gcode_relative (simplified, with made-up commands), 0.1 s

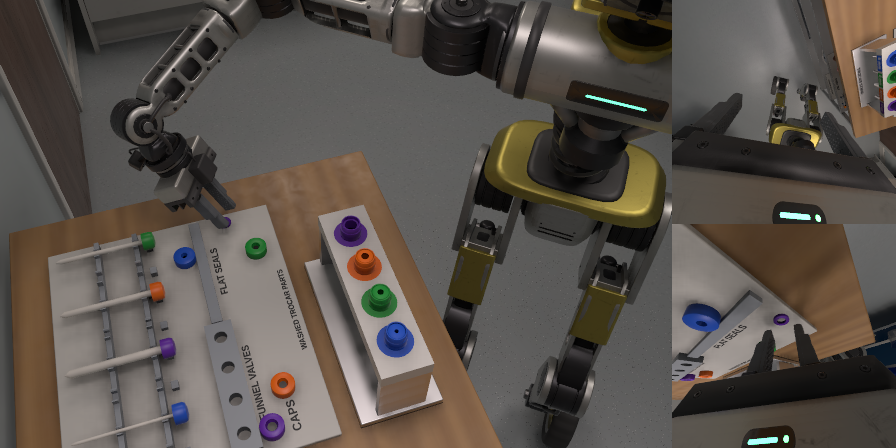R 258 -517 38, -9 50 -86, -98 -18 0, 29. L 307 149 382, 0 0 -100, 0 -100 0, 110. Base. Camera 848 -81 910, -57 -23 -79, -37 93 0

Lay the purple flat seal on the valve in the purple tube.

T1 G91 G1 X-0.1 Y-0.1 Z-3.2
